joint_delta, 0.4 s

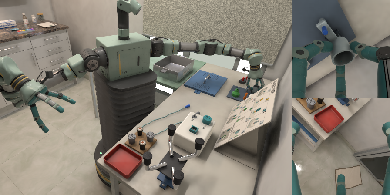R joints -5 69 54 114 -109 115 -151, 366 -443 256, 59 52 -62, 69 -73 5, 142, tips 0 -82 147, 71 41 147, -71 41 147. L joints 89 70 -92 42 -121 80 62, 479 778 67, 23 30 -93, -38 90 19, 35, tips 0 25 145, 21 -12 145, -23 -15 145. Torso joints 334. Base. Camera 977 -471 705, -68 46 -57, 54 84 4

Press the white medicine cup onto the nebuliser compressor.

L560501489503460556473486t500479490i475513486m525517486 B500500500
